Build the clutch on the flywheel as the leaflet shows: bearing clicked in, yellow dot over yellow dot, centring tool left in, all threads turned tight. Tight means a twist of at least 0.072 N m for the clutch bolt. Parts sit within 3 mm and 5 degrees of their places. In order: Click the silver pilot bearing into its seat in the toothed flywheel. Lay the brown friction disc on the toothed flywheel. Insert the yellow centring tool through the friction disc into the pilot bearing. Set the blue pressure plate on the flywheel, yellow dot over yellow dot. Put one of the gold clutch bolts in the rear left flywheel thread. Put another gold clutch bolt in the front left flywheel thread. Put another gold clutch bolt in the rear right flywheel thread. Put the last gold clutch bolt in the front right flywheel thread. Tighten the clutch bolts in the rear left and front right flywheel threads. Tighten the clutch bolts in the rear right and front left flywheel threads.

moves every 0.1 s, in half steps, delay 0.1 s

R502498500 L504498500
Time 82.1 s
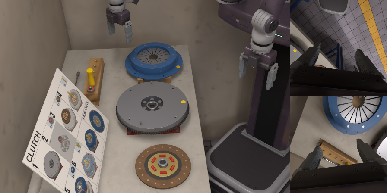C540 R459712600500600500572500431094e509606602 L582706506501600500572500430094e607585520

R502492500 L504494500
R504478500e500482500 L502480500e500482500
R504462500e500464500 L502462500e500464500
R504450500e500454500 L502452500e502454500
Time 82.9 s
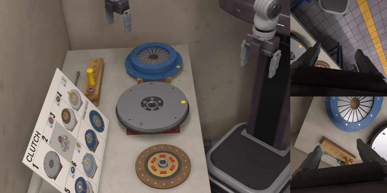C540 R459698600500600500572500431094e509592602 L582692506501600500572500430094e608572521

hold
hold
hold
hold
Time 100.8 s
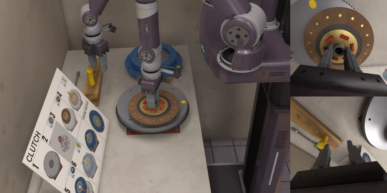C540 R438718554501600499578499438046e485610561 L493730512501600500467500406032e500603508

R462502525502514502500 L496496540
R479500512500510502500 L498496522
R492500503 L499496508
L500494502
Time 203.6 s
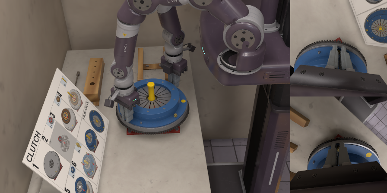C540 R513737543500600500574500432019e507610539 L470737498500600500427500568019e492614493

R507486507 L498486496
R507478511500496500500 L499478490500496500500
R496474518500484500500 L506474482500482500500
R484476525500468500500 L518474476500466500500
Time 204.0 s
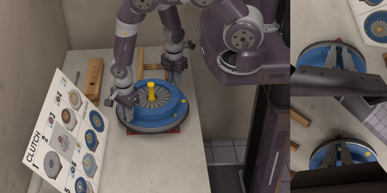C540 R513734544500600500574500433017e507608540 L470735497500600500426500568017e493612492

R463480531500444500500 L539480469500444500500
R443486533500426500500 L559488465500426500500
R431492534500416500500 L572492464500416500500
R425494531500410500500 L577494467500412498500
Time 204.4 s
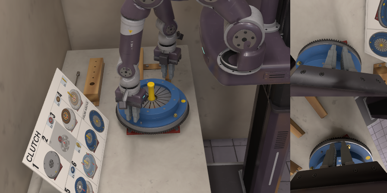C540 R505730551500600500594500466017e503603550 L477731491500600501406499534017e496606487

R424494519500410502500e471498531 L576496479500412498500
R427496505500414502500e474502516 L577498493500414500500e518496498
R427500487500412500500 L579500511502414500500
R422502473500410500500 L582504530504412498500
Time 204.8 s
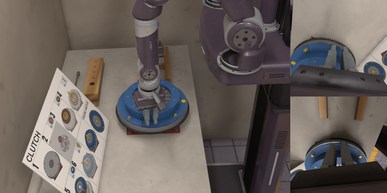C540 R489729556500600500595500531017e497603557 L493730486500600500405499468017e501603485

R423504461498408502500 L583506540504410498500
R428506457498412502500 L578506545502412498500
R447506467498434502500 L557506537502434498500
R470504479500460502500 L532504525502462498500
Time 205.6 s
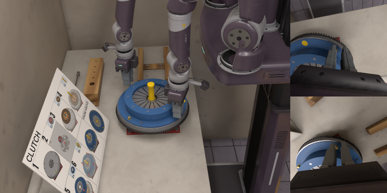C540 R467732545501600500533500594017e490609551 L515732497500600500466500406017e525606492

R501506492498492502500 L503506510502492500500
R503504494 L501504506
R502500498500498500500 L502500502
hold
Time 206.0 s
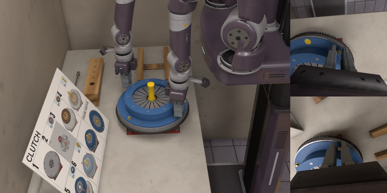C540 R466733543500600500526500597017e489610550 L516734499500600501474501403017e525607494

L502498500500500502500
Re525510508 Le498500502
hold
hold
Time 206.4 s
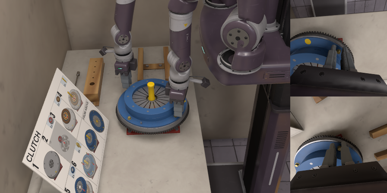C540 R466733543500600500525500597017e491611550 L516733499500600501474500403017e525607494

hold
hold
hold
L500498500
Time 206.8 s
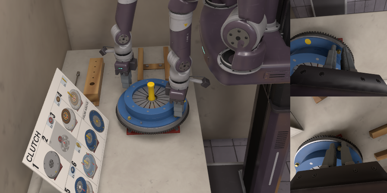C540 R466733543500600500526500597017e492612551 L516733499500600501474500403017e525607494

R504500498 L498500502
R506502499 L496502502
R506504499 L496504500498500500500
R504506498 L496504500
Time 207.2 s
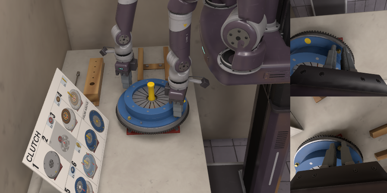C540 R467734543500600500526500597017e492612551 L515734499500600501474501404017e524607494

R504506498 L498506500
R504506500 L500506500
R504506500 L502506500
hold
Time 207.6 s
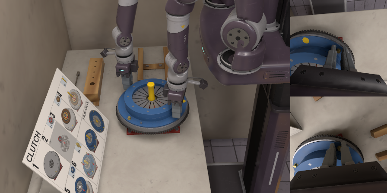C540 R467735542500600500526500597017e492613550 L514735499500600500474500403017e523609495

R502502500 L502502500
hold
hold
hold
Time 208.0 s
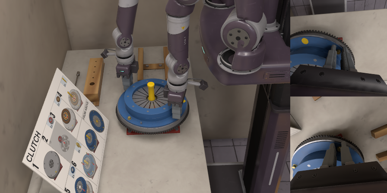C540 R467736542500600500526500597017e492614550 L514736499500600500474500403017e523610495

R500498502500504500483 L504498498500504500483
R502496502502514502500 L504498496498514500500
R502496502502548502500 L503498494498548500500
R504496504500584500500 L501498490498584500500
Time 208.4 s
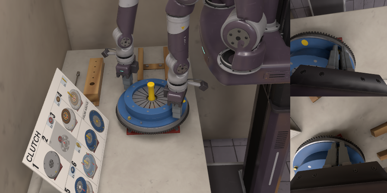C540 R467736543500600501534500594009e492614550 L515736499500600499465499406009e523609495

R505496507500604500500 L499498490500602500500e493500493
R507496507502606500500 L497498490500604500500e490500495
R508496505502588500500 L497498490498588502500e484500503
R506496503500564500500 L499498492498564502500
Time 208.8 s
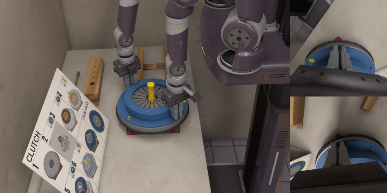C540 R469736544499600500591501541009e492613551 L514736498501600501408501460009e523610493

R504496502502536500500 L499498492498534502500
R504496500502512500500 L501498492498512502500
hold
hold
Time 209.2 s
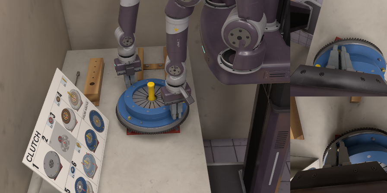C540 R469736544499600500597501526009e492613551 L513736498501600500403501475009e523610493

R498496500502452498510 L505498494500450502510
R496496498502402500507 L508498497500402502507
R495498493500384500500 L518502498498384498500
R497500494500388500500 L505500509498388500500
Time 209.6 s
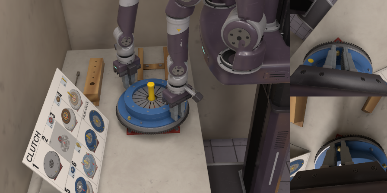C540 R468736543500600501575500566016e492613551 L515736497500600500425500434016e523610493

R498500496500414500500 L505500509500414500500
R500498498500444500500 L501498506500446500500
R502498498500472500500 L502498502500474500500
R502498500500498500484 L502498500500500500484
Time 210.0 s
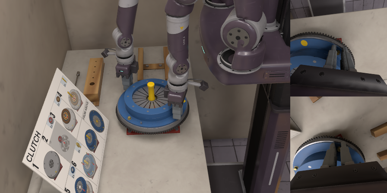C540 R467736543500600501527499596016e492614550 L515736498500600499473499404016e522609495

R504498502500548500500 L500498496500548500500e492498497
R503498506500594500500 L497498492500594502500e493500493
R505498507500614500500 L495498491500614502500
R508498505500612502500 L493498491500612500500
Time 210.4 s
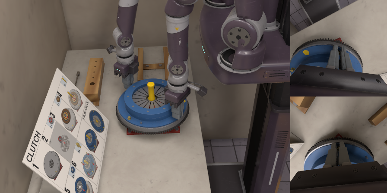C540 R468736543500600500566500575009e492614550 L515736498500600500434500425009e522610495

R508498505500586500500 L495498493500588500500
R506498503502548500510 L496498496502550502510
R500498500502480498507 L502498498500482500507
R496498498500416500500 L506498503498418502500
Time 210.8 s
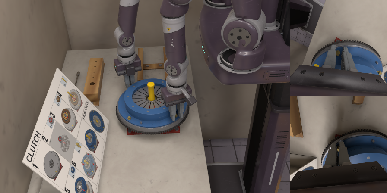C540 R469736544500600500594500534009e492613551 L514736497500600501406501466019e518609495

R494498495500388500500 L509498509500388502500
R497498494500388500500 L507498509500388500500
R499498494500412500500 L506500505500414500500
R498498496500442500500 L502500502500444500500
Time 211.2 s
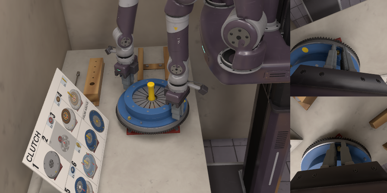C540 R468736543500600501543499590016e492614550 L515736498500600499457499410016e522609495

R498498498498472500500 L502498502502474500500
R502498500498500502484 L502498502502500500484
R506498505500548502500 L500498498500548500500
R506498505502594500500 L499500492500594500500
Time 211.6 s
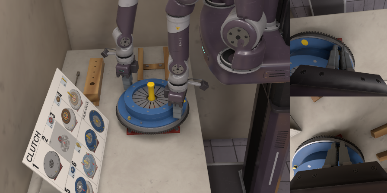C540 R467736543499600500532500595010e492614550 L515736499500600500468500405009e523610495

R507498507500616498500 L497500490500614500500
R510498505500612500500 L495498491500614502500
R508498503502588500500 L497498494500590502500
R506498501500548498510 L499498494498550498510
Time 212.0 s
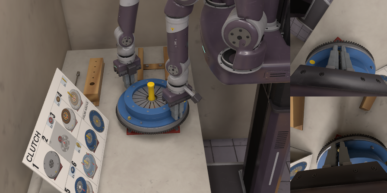C540 R468736544499600500590501544010e492613551 L514736498499600501410500456009e521610494

R502498498500480500506 L502498496498480500507
R496498496500416500500 L504498500498418500500
R497498494500388500500 L507498507500390500500
R497498494500388500500 L507500509500390500500
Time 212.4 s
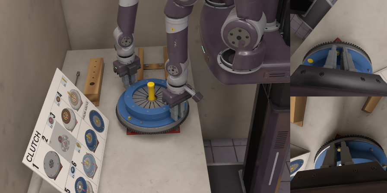C540 R468736543500600500575500567016e492613551 L514736497500600500426500433016e522610494

R496498496500414500500 L505500507500414500500
R498500498500444500500 L504498504500444500500
R502498498500472500500 L502498502500474500500
R502498500500500500484 L502498498500502500484
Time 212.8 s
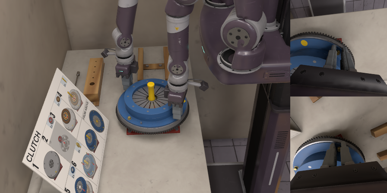C540 R467736543500600500527500596016e492614550 L515736499500600500473500404016e522610495

R504498504500548500500 L500498496500548500500
R505498507500592502500 L497498492500592500500
R507498507500614500500 L495498491500614500500
R508498505500612500500 L495498491500614502500
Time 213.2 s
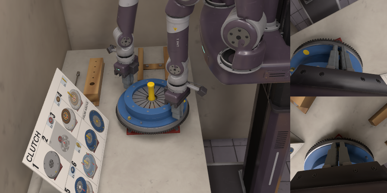C540 R468736543499600500566500575010e492613550 L515736498501600500434500425009e523610494

R508498503502586500500 L495498493500588502500
R506498501502548500510 L496498496498550500510
R502498498500480500506 L502498498498482500507
R496498496500418498500 L504498502500418502500
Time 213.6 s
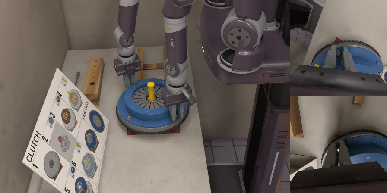C540 R469736544499600500594501534017e492613551 L514736497501600500406501466019e520610494

R494500495500388498500 L505498507500388502500
R495500493500388500500 L507498507500388500500
R496498496498414500500 L506500505500414500500
R500498498498444500500 L504500504500446500500
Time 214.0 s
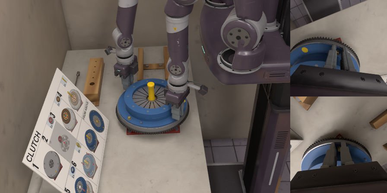C540 R467736543500600501543499590016e492614550 L515736498500600500457500410016e522609495

R502498498500472502500 L502498502500474500500
R504498500500498502484 L502498500500500500484
R504498504500548500500 L500498498500548500500
R503498506500594500500 L497498492500594500500
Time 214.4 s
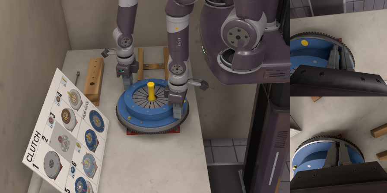C540 R467736543499600500532500595010e492613550 L515736499500600499468499405009e522610495

R507498507502614500500 L495498491500614500500
R508498505502612500500 L493498491500612502500
R508498503500586500500 L495498493500588502500
R506498503500556500500 L496498496498558500500
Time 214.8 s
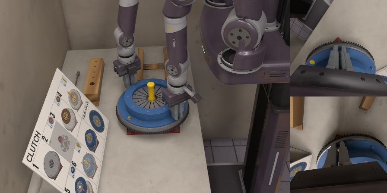C540 R468736544499600500590500543010e492613550 L514736498500600501410500456009e520609495

R504498500500528500500 L498498496498530500500
hold
R502498500
hold
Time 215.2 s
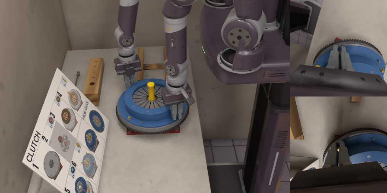C540 R469736544500600500597501526010e492613551 L514736497500600500404500474009e520610494

R502498500502496500510 L500498498500494500510
R500498500502476500506 L504498500500452500507
R498498498500454500500e502500498 L508498503500408500500e493498509
R498498498500442500500 L507500507500388500500
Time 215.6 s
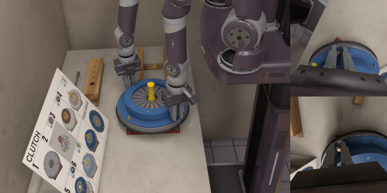C540 R469736544500600501593500538016e492613551 L514736497500600501413500451016e520609494

R498498498500444500500 L507500509500390500500
R500500498500458500500 L505500507500414500500
R500498498500472500500 L504498502500444500500
R500498500500486500500 L504498500500472500500
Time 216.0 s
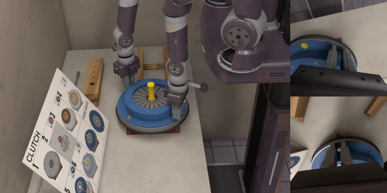C540 R468736543500600501573500568016e492613550 L515736499500600500467500406016e520610496

R502498500500496500484 L502498500500500500484
R502498500500502500500 L498498498500550500500
R502498500500508500500 L497498492500594500500
R502498502500524500500 L495498491500614500500
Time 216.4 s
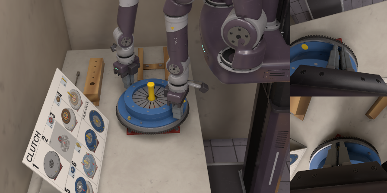C540 R468736543500600501571500570009e492613550 L515736498500600500451500413009e520609496

R504498502500542500500 L495498491500614500500
R504498502500552502500 L495498493498588502500
R506498503500552502500 L496498496498550502510
R504498502500544500500 L502498500498482502507
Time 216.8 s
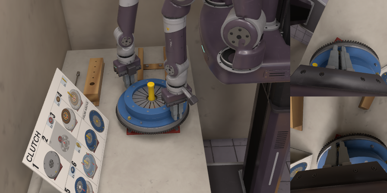C540 R468736544500600500590500545009e492613551 L514736498501600501406501465010e520609494

R504498500500524498510 L506498503498418500500
R500498500500468500507 L507500507500390500500
R496498498500412500500 L505500507500390500500
R494500495500388500500 L506498505500414500500
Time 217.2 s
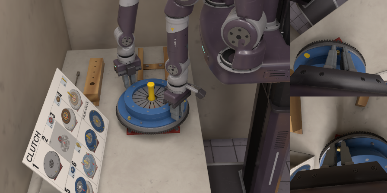C540 R468736544500600500587500549016e492613551 L515737498500600500441500419016e522610494

R497500494500390500500 L504498504500444500500
R499498494500414500500 L502498502500472500500
R500498496500444500500 L502498500500500500484
R500498498500472500500 L500498498500550500500
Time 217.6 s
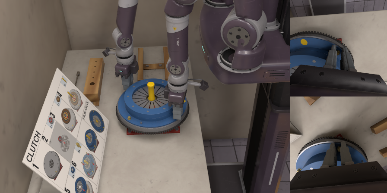C540 R467736543500600501533499594016e492614550 L515736499500600500474500403016e522610495

R502498500500498500484 L497500492500594500500
R502498502500548502500 L495500491500614500500
R503498506500594502500 L493500493500612502500
R505498507500614500500 L494498495500588502500
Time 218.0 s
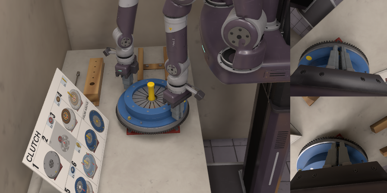C540 R468736543500600500549500587009e492614550 L514736498501600501419501441009e520610495

R507498507500612500500 L496498496498550502510
R508498505500588502500 L502498500498480500507
R506498503502550500510 L506500503500418500500
R500498500502480498507 L508500505500390500500
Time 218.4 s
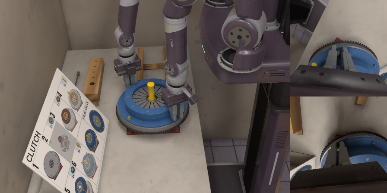C540 R469736544499600500594501534009e492613551 L514736497501600500413501451016e521610494

R496498498500416500500 L507498507500388500500
R496498496498388500500 L505498507500414500500
R497498494500388500500 L504498504500444500500
R499500494500414500500 L502498502500472500500
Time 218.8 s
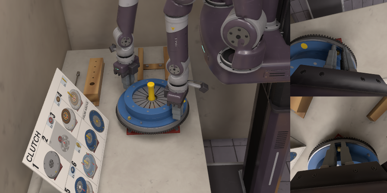C540 R468736543500600500559500581016e492613550 L515736499500600500467500406016e521610496

R500500496500444500500 L502500500500500500484
R500498498500472500500 L500500496500550500500
R502498500500500500484 L497498494500594500500
R504498502500548500500 L495498491500614500500
